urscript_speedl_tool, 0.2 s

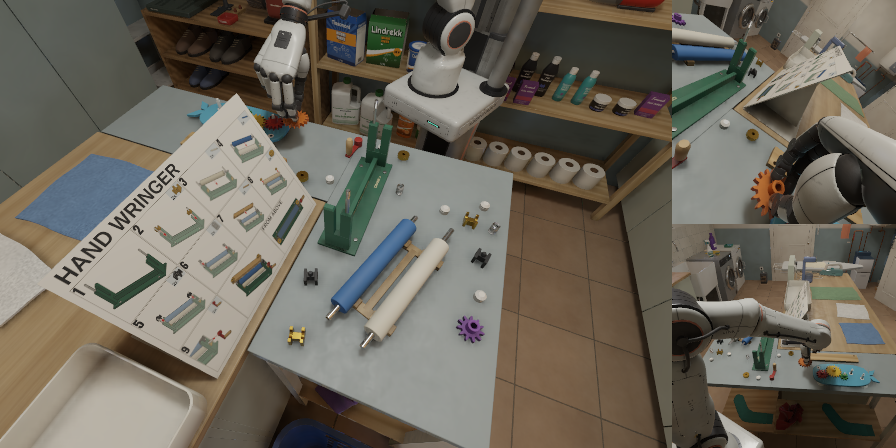R -111 487 727, -1 100 -1, -38 -1 -92, 10, tips 21 51 176, 34 86 178, 9 79 177, -14 59 82, -30 58 74. Base. Camera 593, 0 81 59, 100 0 0

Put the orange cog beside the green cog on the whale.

speedl(in_tool([-0.196, -0.008, -0.084, 0.02, 0.01, 0.11]), a=5)
rq_move(255)
set_thumb([0.000, 0.007, -0.004])
set_index([-0.004, -0.012, -0.004])
set_middle([0.000, 0.000, 0.000])
set_ring([-0.003, 0.005, -0.004])
set_little([0.000, 0.000, 0.000])
set_base([0.000, 0.000, 0.00])
